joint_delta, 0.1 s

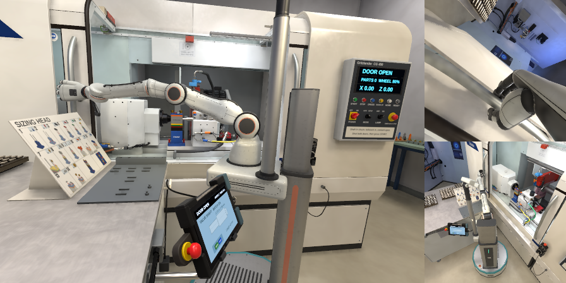R joints -11 63 34 -117 19 19, 1075 67 1263, 74 -67 0, 67 74 0, 18, tips 22 50 174, 30 88 177, 6 91 177, -17 93 173, -39 96 155. Torso joints 581. Base. Camera -107 943 1273, 33 -92 -20, -94 -34 4

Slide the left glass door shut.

R500500500500500500511t499491502i500504501m500500500r500500500l500499500 B500500500
